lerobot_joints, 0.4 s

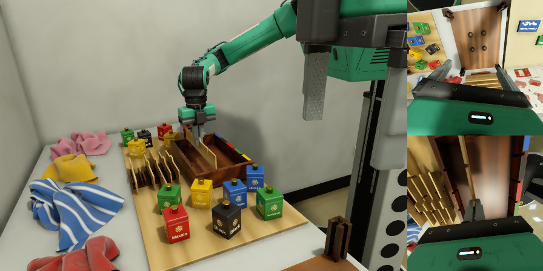R joints 61 26 -83 104 63 -90 -31, 503 -53 860, 0 0 -100, -96 -29 0, 3. L joints -48 81 61 120 91 -104 23, 385 528 1100, 0 0 -100, 0 100 0, 110. Torso joints 695. Base. Camera 527 753 1187, -5 -93 -35, -100 7 -6
{"right_j1.pos": 61.1, "right_j2.pos": 26.2, "right_j3.pos": -83.3, "right_j4.pos": 103.8, "right_j5.pos": 63.0, "right_j6.pos": -89.7, "right_j7.pos": -30.9, "right_grip.pos": 3, "left_j1.pos": -47.5, "left_j2.pos": 81.1, "left_j3.pos": 61.0, "left_j4.pos": 120.1, "left_j5.pos": 91.3, "left_j6.pos": -104.3, "left_j7.pos": 23.0, "left_grip.pos": 100, "t1.pos": 695.4, "forward.pos": 0.0, "left.pos": 0.0, "turn_left.pos": 0.0}

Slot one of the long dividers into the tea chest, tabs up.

{"right_j1.pos": 60.8, "right_j2.pos": 26.5, "right_j3.pos": -83.3, "right_j4.pos": 104.0, "right_j5.pos": 62.8, "right_j6.pos": -89.0, "right_j7.pos": -31.0, "right_grip.pos": 0, "left_j1.pos": -47.5, "left_j2.pos": 81.1, "left_j3.pos": 61.0, "left_j4.pos": 120.1, "left_j5.pos": 91.4, "left_j6.pos": -104.3, "left_j7.pos": 23.0, "left_grip.pos": 100, "t1.pos": 695.3, "forward.pos": -0.1, "left.pos": 0.3, "turn_left.pos": 0.0}
